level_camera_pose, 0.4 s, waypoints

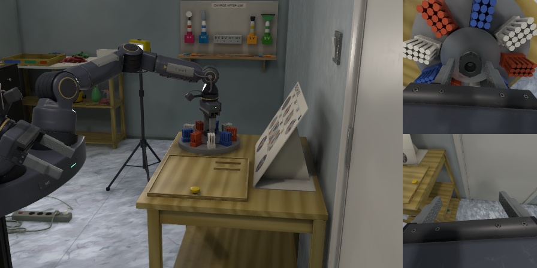R -293 343 893, 86 50 6, 7 0 -100, 110. L 32 530 1729, -1 100 -1, -33 1 94, 57. Base. Camera 591, 0 30 95, 100 0 0
R427586473586550506507500400110 L508632682499600499467501594057 B500500500

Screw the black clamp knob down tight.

L508632682500600499414501552057
